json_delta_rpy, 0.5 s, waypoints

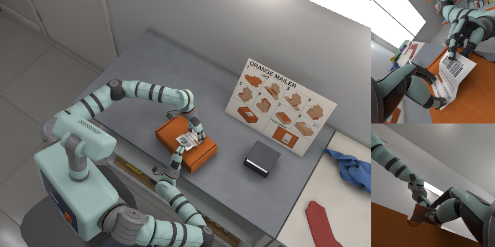R 493 -78 930, 89 44 -5, 14 -16 98, 0, tips 13 32 104, 14 49 105, 5 37 53. L 572 -76 907, 0 0 -100, -3 100 0, 44, tips 12 -10 104, 18 -68 105, 3 -67 105. Base. Camera 47 -564 2300, 33 35 -87, 74 -67 1

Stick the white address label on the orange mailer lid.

{"right": {"position": {"x": 1.1, "y": 0.2, "z": 0.3}, "grip": 0.16, "thumb": {"thumb_x": -0.2, "thumb_y": -12.5, "thumb_z": 0.0}, "index": {"index_x": -0.9, "index_y": 3.6, "index_z": 0.1}, "middle": {"middle_x": 0.0, "middle_y": -0.4, "middle_z": 8.3}}, "left": {"position": {"x": -0.5, "y": 0.6, "z": -5.9}, "rotation": {"roll": 0.0, "pitch": 0.5, "yaw": 0.1}, "thumb": {"thumb_x": 0.9, "thumb_y": -1.9, "thumb_z": 0.1}, "index": {"index_x": -0.8, "index_y": -0.2, "index_z": 0.1}, "middle": {"middle_x": 0.1, "middle_y": -1.0, "middle_z": 1.9}}, "base": {"forward": -0.2, "left": 0.5, "turn_left": 0.0}}
